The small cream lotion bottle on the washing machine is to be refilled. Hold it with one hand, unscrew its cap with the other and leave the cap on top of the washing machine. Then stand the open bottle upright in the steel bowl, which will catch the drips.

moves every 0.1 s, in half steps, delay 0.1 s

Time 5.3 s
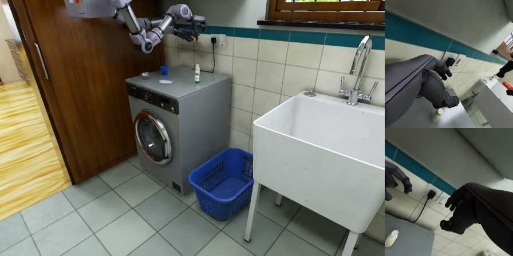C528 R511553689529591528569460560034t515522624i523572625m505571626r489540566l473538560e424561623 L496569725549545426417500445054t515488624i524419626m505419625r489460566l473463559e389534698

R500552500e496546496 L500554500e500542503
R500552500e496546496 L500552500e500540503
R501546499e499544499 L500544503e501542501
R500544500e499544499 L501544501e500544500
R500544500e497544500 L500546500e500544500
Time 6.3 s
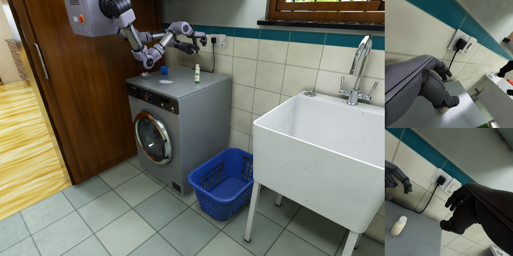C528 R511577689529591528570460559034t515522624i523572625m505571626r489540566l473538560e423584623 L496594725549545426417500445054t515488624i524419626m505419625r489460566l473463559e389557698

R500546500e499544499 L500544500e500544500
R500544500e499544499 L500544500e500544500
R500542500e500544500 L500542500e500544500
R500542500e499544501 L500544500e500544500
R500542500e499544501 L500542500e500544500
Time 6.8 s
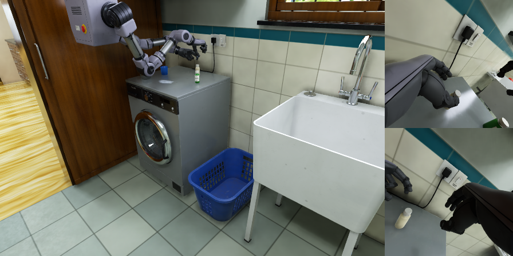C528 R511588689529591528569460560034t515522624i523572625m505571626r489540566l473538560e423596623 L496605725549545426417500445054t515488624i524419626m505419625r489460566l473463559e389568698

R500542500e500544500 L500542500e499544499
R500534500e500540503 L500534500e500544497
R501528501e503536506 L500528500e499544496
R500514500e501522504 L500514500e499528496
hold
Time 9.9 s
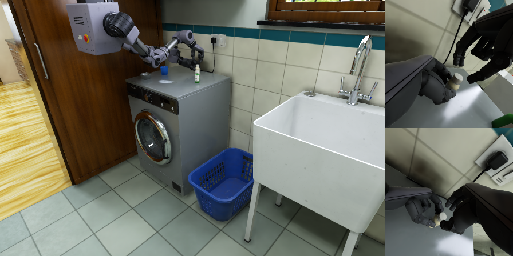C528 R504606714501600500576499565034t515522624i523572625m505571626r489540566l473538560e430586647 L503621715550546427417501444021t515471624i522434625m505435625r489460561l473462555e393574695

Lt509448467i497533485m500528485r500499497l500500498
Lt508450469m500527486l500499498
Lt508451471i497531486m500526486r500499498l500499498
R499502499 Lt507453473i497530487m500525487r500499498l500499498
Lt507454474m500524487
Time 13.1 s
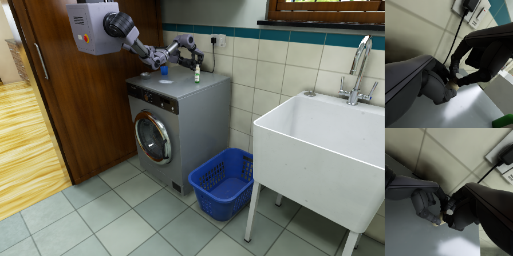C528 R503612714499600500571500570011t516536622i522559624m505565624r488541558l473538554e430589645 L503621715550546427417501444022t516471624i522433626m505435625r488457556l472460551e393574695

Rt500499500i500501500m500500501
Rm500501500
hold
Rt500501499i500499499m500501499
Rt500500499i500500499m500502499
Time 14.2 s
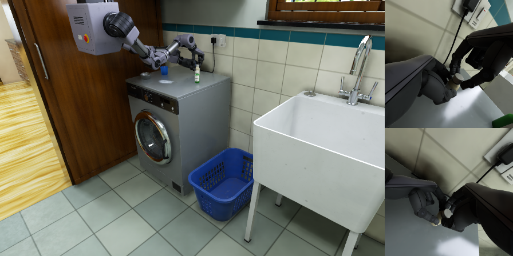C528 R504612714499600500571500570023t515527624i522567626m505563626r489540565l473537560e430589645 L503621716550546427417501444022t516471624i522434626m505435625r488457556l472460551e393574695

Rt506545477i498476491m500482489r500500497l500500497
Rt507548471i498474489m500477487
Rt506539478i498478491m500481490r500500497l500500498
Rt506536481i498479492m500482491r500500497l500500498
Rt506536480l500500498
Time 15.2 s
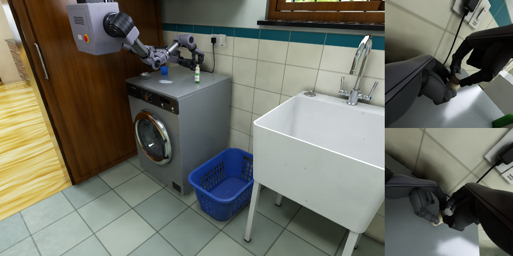C528 R504612714500600500571500570014t515535623i522564625m505563624r488541557l473539553e430589645 L503621716550546427417501444022t516471624i522434626m505435625r488457556l472460551e393574696

R500498500r500501499l500501498
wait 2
R497496500500498500500r500501499l500501499
R497496500500492500500
R497498500500476500500t507539478i498477490m500481490
R497498500500460500500t508543473i498474488m500478488
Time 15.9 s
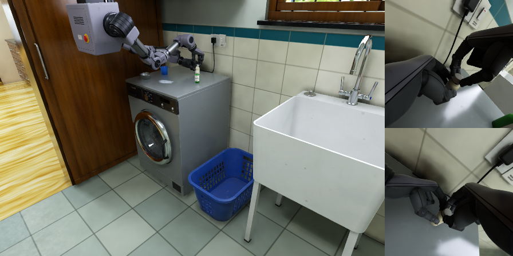C528 R503612714500600500568500573014t515535623i522564625m505563624r488542556l472540551e431589644 L502621716550546427417501444022t516471624i522434626m505435625r488457556l472460551e393574696

R499498499500450500500t508547468i498471486m500476486
R497498500500452500500t507548466i497470485m500475485
R497496500501470501500
R497496500500488503500i497468485 L496512493499502501500t503454476
hold
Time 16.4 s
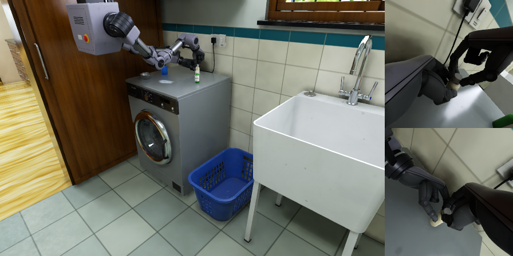C528 R504612714500600500540500592013t519536623i522565625m505562624r488543556l472540551e437588642 L503621716551546427417501443022t517472624i522435625m505437624r488457556l472460551e393574696

Lt503453475
R496498498500496500500t503546467i497468484
R496498498500480500500
R494498500500462503500
R494498500500452503500
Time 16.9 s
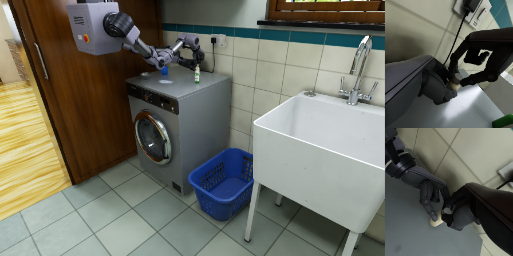C528 R504612713501600500531500595013t519536622i522566625m505562624r488543556l472540551e440588641 L502621716550545426417500444022t516473624i522435625m505437624r488457556l472460551e393574696

R493498498500454503500t503545469i497466484
R493498498500468503500 Lt503453475i498526489m500520490
hold
Rt501545469i497465483m500478487 Li498524490m500518491
hold
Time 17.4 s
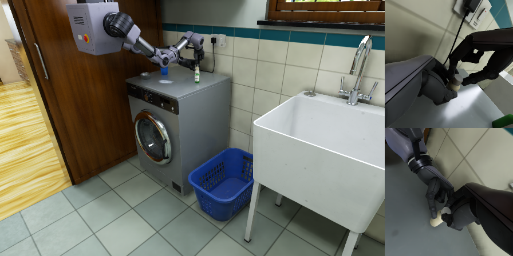C528 R504612713501600500506500600012t519537622i522567626m505560624r488543556l472540551e444586640 L502621716550545426417500444022t516475624i522437625m505438624r488457556l472460551e393574696

R493498498500496503500
R493498498500482503500
R493498498500468503500
R493498498499462501500t510541473i497461481m500480488 Lt507452475m500520490
R496500493499464501500t511528481i499490496m500480490r500501500 Lt508467481i499518493m500516493
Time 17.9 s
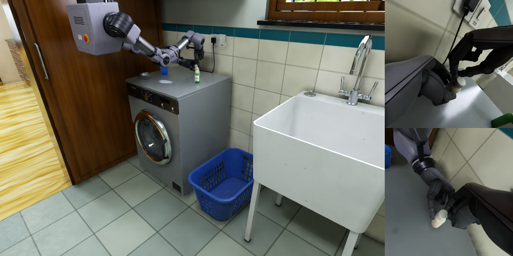C528 R503612713500600501491499600000t510553616i520541615m505558622r488543556l472540551e448583640 L502623715550546426417500444000t513452617i521448621m505446620r488457556l472460551e393574696

R497502497499476501500t510523486i500502504m500481492 Lt506480489i499513495m500512495
R501500499t505484509i502522512m500503503r500497510l501497508 Lt502514508i501491504m500493505r500503510l501502509
Rt504484508i501518510m500500503l501497509 Lt502514507i501492503m500493504
Ri501516507m500499501 Lr500502509
Ri501513505m500497500r500500503 Ll500500502
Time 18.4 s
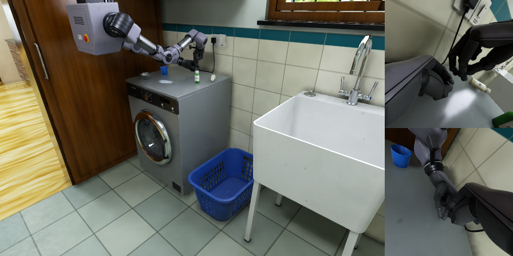C528 R502612713500600500477500597000t511550620i520545621m505560626r489540564l473537558e450581641 L502623715549546426417500444005t515462624i521442625m505441624r489460564l473462559e394574696

hold
R500500500t503487504i501513505
hold
Rt503487503
Rt502487503i501513505
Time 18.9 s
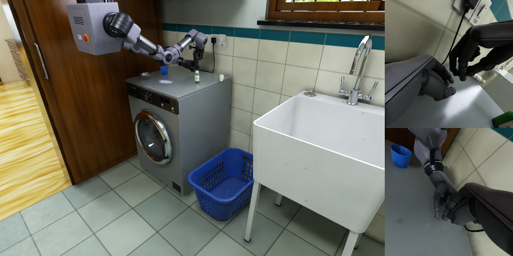C528 R502612713500600500478500597000t511548620i520545621m505558626r489540566l473537560e450581641 L502623715549546426417500444010t515465625i522441625m505440625r489460566l473462560e394574696

hold
Rt502488503i501513505
hold
Rt501499501i500501500
hold
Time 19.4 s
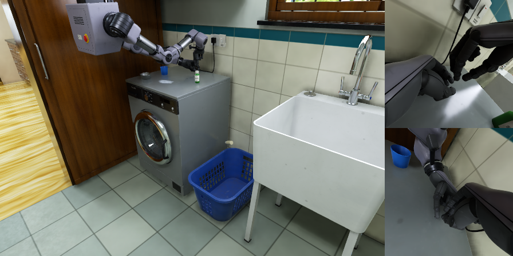C528 R502612713500600500478500597008t513535623i521558626m505557625r489540566l473537560e450581641 L502623715550546426417500444010t515465625i522441625m505440625r489460566l473462560e394574696

hold
Ri500499500
Rt501501500
hold
R500498497500502500500t501498501i500502500m500502500 L499498501t500502500i500498500m500499500
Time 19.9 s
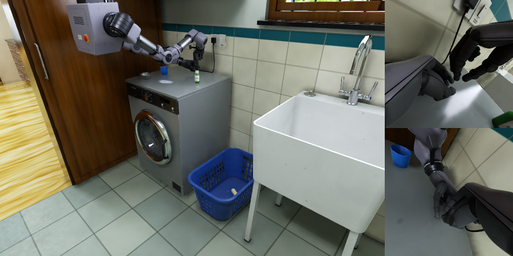C528 R502612713500600500478500597007t514536624i521558626m505557625r489540566l473537560e450581641 L502623715550546426417500444010t515465625i522441625m505440625r489460566l473462560e394574696

R505490485501510499500t501494501i501506500m500506500 L490490507499504501500t500505500i501495500m500495500
R510480472501522499500t501491500i501509499m500509500 L480480513497508503500t500509500i501491500m500492500
R514470455503534497500t500489500i501511500m500511500 L468472521497508506500t500511500i501489500m500490500
R519460443507544496500t500491500i501509500m500509500 L460464528498506507500t500512500i501489500m500489501
R521456430509550495500t500494500 L453458532498504507500t500511500i501489500m500489500
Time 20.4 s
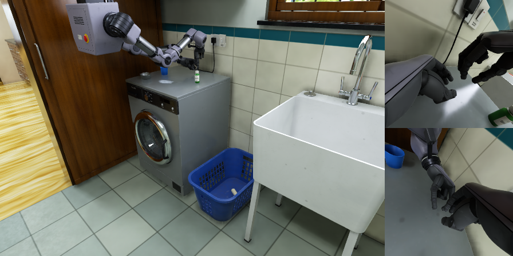C528 R505606706502600502496498600027t515526625i522568625m505568625r489540566l473537560e448589634 L497618719545546423415497448029t515475625i522431625m505431625r489460566l473462560e390579696

R522450423513554494500 L447454534500502508500t500511500i501490500m500489500
R522448420517554492500 L444452537501496510500
R523448418519554491500 L443452535502492509500
R523446415518554490500 L443452535504488504500
R521444416519552488500 L443450535507486502500
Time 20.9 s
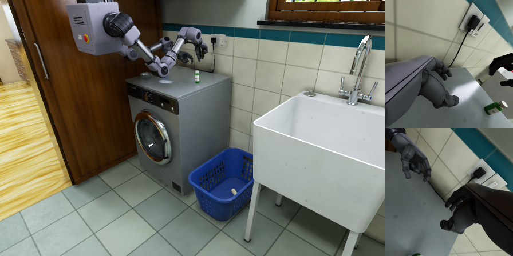C528 R511593686512598513543483589034t515522624i523571626m505571625r489540566l473537560e444600620 L483606728544550425417491445053t515487625i524419625m505419625r489460566l473462560e382588693

R521444419522552488500 L443450535508482500500
R521446422520550490500 L446452533510482499500
R521450427518546490500 L450456529510482499500
R519458440515538492500 L458462525510486499500
R514470455512528495500 L468470518509488498500
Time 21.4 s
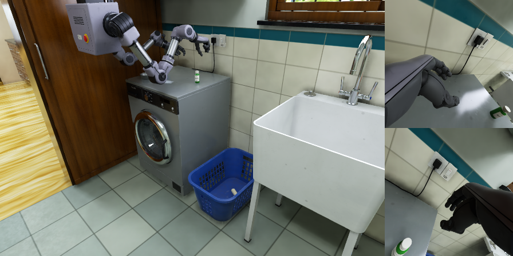C528 R516579666529593522573463558034t515522624i523571626m505571625r489540566l473537560e443604609 L469594737555556438427496432054t515488625i524419625m505419625r489460566l473462560e376595690

R509478468507520496500 L478478514507492496500
R505490485503512497500 L490492507
R502496496500504500500 L497498503
R501500501
hold
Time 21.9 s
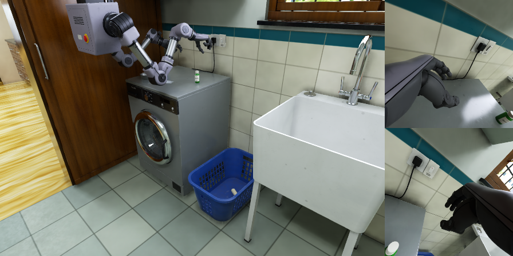C528 R518575660534591523579459546034t515522624i523571626m505571625r489540566l473537560e443604607 L465590740559557443430500428054t515488625i524419625m505419625r489460566l473462560e374596690

hold
hold
hold
R500502503
hold
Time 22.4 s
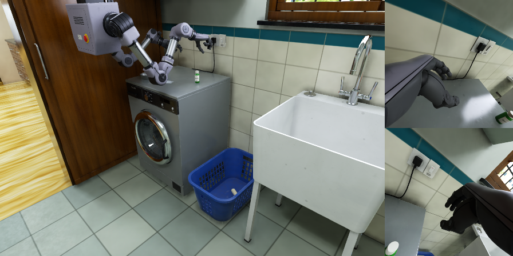C528 R518575660534591522579459546034t515522624i523571626m505571625r489540566l473537560e443604607 L465590739559557443430500429054t515488625i524419625m505419625r489460566l473462560e374596690

hold
hold
R503500497 L499500501501500501500
R509500486494500500500 L488498514510502508500
R516504472487500501500 L477498529518506514500
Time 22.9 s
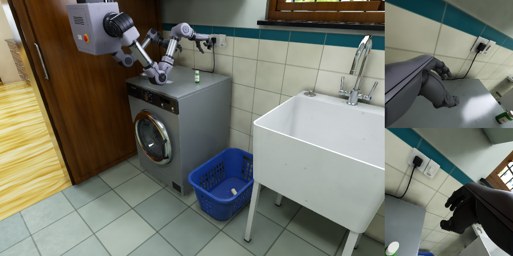C528 R518575660534591522579460547034t515522624i523571626m505571625r489540566l473537560e444604606 L465590740558558443430500429054t515488625i524419625m505419625r489460566l473462560e374596691

R522506459480502502500 L467496544529508523500
R528508448476502503500 L456498553535510530500
R536510438471500504500 L446496562542514535500
R539510433470498506500 L443498568545516538500
R539510430468498507500 L441498569547516541500
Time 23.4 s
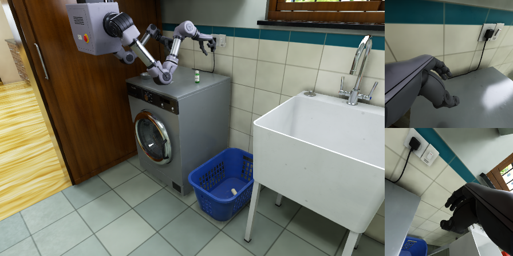C528 R525577646531595503580472553034t515522624i523571626m505571625r489540566l473537560e456599593 L453591754536584461423503436054t515488625i524419625m505419625r489460566l473462560e375590702

R539512430467498508500 L441500569546518542500
R539512430467498508500 L440502568543520542500
R540512431468496510500 L440502568540520545500
R540510428470496514500 L440502568540520547500
R540510428471496515500 L446504565537520547500
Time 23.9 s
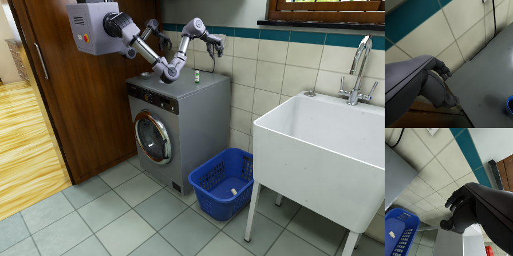C528 R535581627524594476579495561034t515522624i523571626m505571625r489540566l473537560e467589577 L436591773497600495413495450054t515488625i524419625m505419625r489460566l473462560e378583709

R539510435475498514500 L449506563532520544500
R531510448481498515500 L456504550525518537500
R522508461487498512500 L465502539520514528500
R514504471491498508500 L477502526513510520500
R508502482 L486502515508506512500
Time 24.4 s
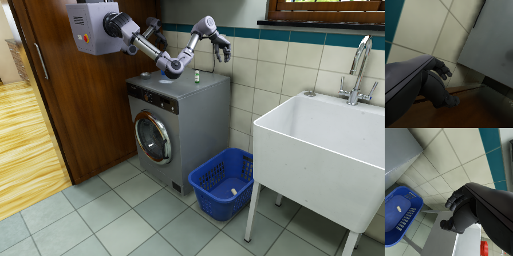C528 R543583612513591460577516561034t515522624i523571626m505571625r489540566l473537560e472582570 L424592788467592521411477461054t515488625i524419625m505419625r489460566l473462560e379579713

hold
hold
hold
R482506513499498499500 L497506494501504501500
R465510527500496497500 L491514487503508500500
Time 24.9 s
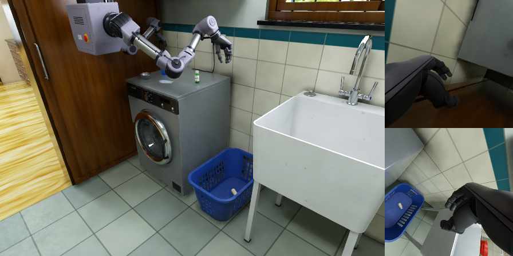C528 R542583611512590459577518562034t515522624i523571626m505571625r489540566l473537560e472582570 L422592789464590525411475463054t515488625i524419625m505419625r489460566l473462560e379579712

R447516540504494496500 L484522479507512499500
R435518548509492495500 L479524473509516498500
R424524556513488496500 L476528468509520498500
R415526561517484498500 L473530465509522498500
R412526563520482501500 L472534463510522496500
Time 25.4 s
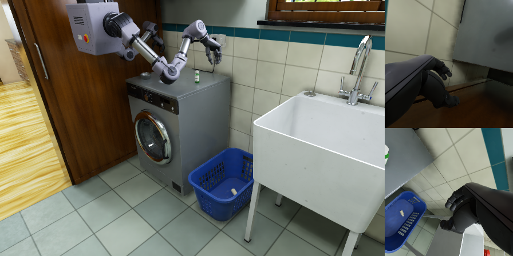C528 R525588625520593468571509570034t515522624i523571626m505571625r489540566l473537560e462594575 L417599782470588537405479475054t515488625i524419625m505419625r489460566l473462560e372591704

R415526561521482505500 L472534463510522496500
R416526562524480508500 L473534465512524495500
R416526562524480511500 L473532465512524495500
R426524556519482515500 L475528469510520496500
R438522548516484515500 L482524474509518495500
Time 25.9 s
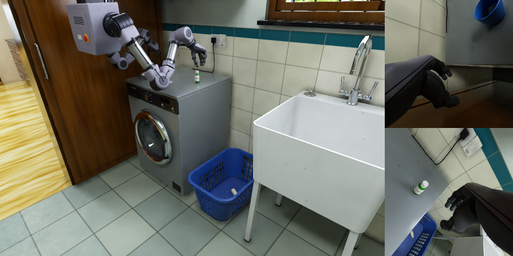C528 R503595642516598490558499581034t515522624i523571626m505571625r489540566l473537560e446605583 L410607774483585550401484493054t515488625i524419625m505419625r489460566l473462560e360603693

R454516539511486512500 L487518480507514496500
R469510525508492509500 L489512485506510497500
R484506515505496506500 L495506494
hold
R500500500
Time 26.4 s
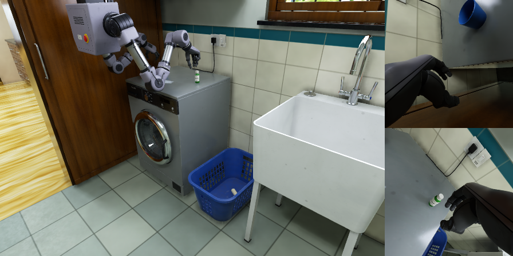C528 R496598648510599497552497585034t515522624i523571626m505571625r489540566l473537560e441608587 L408609771489583555401487500054t515488625i524419625m505419625r489460566l473462560e355607689

hold
hold
B502497496
B506493490
B510487482
B514481475
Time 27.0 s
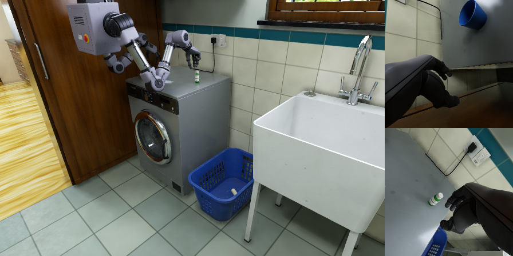C528 R498598645510599497554497584034t515522624i523571626m505571625r489540566l473537560e443608584 L413610770490583555401487502054t515488625i524419625m505419625r489460566l473462560e360607689

B518475468
B513470461
B507463454
B503457448
B505453443
